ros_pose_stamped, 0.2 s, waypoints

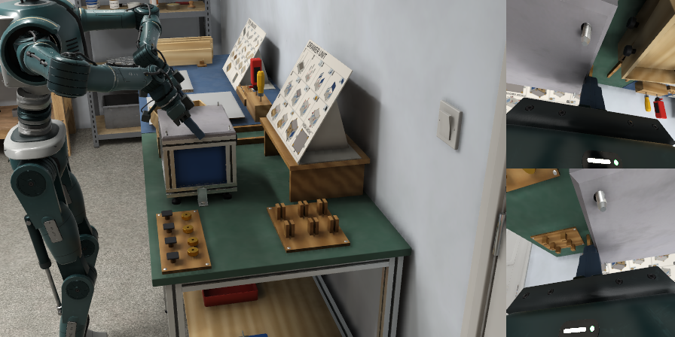R 467 -299 1040, 60 -3 -80, 0 100 -3, 0. L 465 -22 1042, 61 5 -79, -4 100 3, 0. Base. Camera 318 -1897 1641, 17 90 -41, 98 -19 -2
right_pose: {position: {x: 0.4667, y: -0.2990, z: 1.0402}, orientation: {x: -0.004, y: 0.949, z: -0.015, w: 0.314}}
right_gripper: {position: 0.0000}
left_pose: {position: {x: 0.4650, y: -0.0216, z: 1.0415}, orientation: {x: -0.016, y: 0.947, z: 0.020, w: 0.321}}
left_gripper: {position: 0.0000}
base: {forward: 0.0000, left: 0.0000, turn_left: 0.000}

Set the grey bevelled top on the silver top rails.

right_pose: {position: {x: 0.4638, y: -0.3035, z: 1.0438}, orientation: {x: -0.007, y: 0.950, z: -0.011, w: 0.312}}
right_gripper: {position: 0.0391}
left_pose: {position: {x: 0.4604, y: -0.0177, z: 1.0471}, orientation: {x: -0.015, y: 0.947, z: 0.014, w: 0.320}}
left_gripper: {position: 0.0006}
base: {forward: 0.0000, left: 0.0001, turn_left: 0.000}
